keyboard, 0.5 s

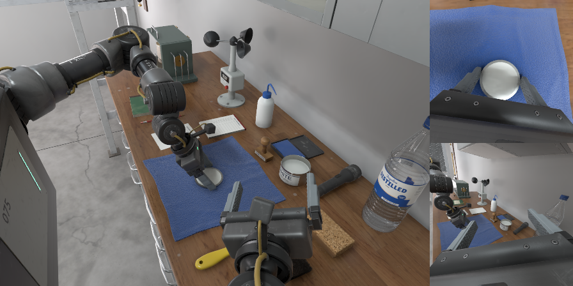R 94 344 318, 24 7 97, 91 -37 -20, 110. L -16 601 605, 50 87 5, 11 0 -99, 85. Camera 622, 0 62 78, 100 0 0

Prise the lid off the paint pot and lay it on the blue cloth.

L> r1 z25
